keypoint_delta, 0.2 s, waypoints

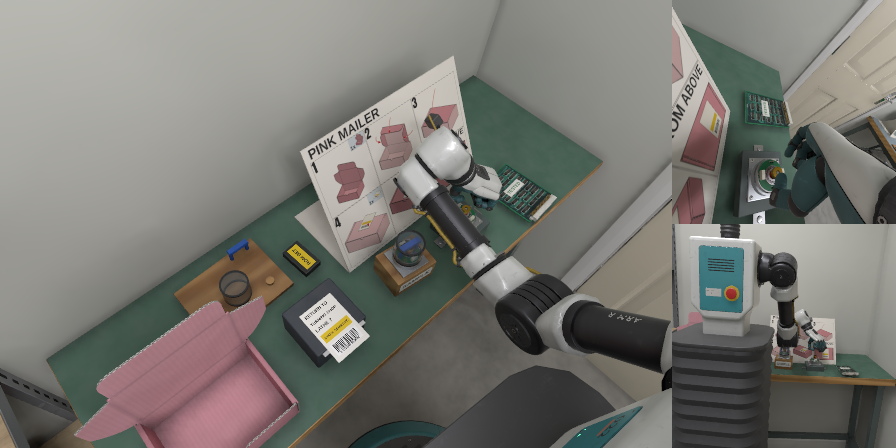R 296 820 587, 0 100 0, 98 0 19, 14, tips 17 27 106, 17 67 108, 6 43 74, -10 40 66, -22 39 59. Base. Camera 1738, 1 84 54, 100 -1 0

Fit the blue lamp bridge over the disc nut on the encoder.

R500500500487500498513500502t501488514i498515515m500500500r500500500l500501499 B500500500
